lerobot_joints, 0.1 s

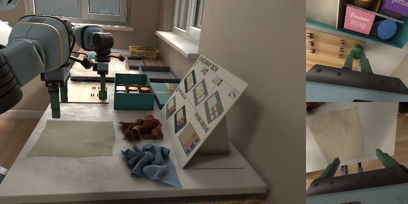R joints 139 43 -82 125 108 -98 84, 402 -158 150, 0 0 -100, 0 -100 0, 110. L joints 136 54 -96 109 97 -90 55, 507 269 72, 0 0 -100, 1 -100 0, 21. Torso joints 264. Base. Camera 552 -887 444, 15 92 -35, 99 -14 7
{"right_j1.pos": 139.0, "right_j2.pos": 42.9, "right_j3.pos": -81.8, "right_j4.pos": 125.3, "right_j5.pos": 108.0, "right_j6.pos": -98.1, "right_j7.pos": 84.4, "right_grip.pos": 100, "left_j1.pos": 136.1, "left_j2.pos": 53.8, "left_j3.pos": -96.2, "left_j4.pos": 108.9, "left_j5.pos": 96.5, "left_j6.pos": -89.9, "left_j7.pos": 55.3, "left_grip.pos": 19, "t1.pos": 264.0, "forward.pos": 0.0, "left.pos": 0.0, "turn_left.pos": 0.0}

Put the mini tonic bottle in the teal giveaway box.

{"right_j1.pos": 139.2, "right_j2.pos": 42.9, "right_j3.pos": -81.7, "right_j4.pos": 125.2, "right_j5.pos": 108.2, "right_j6.pos": -98.2, "right_j7.pos": 84.4, "right_grip.pos": 100, "left_j1.pos": 139.1, "left_j2.pos": 53.5, "left_j3.pos": -95.2, "left_j4.pos": 108.1, "left_j5.pos": 99.3, "left_j6.pos": -92.6, "left_j7.pos": 55.0, "left_grip.pos": 16, "t1.pos": 262.8, "forward.pos": 0.1, "left.pos": 0.0, "turn_left.pos": 0.0}
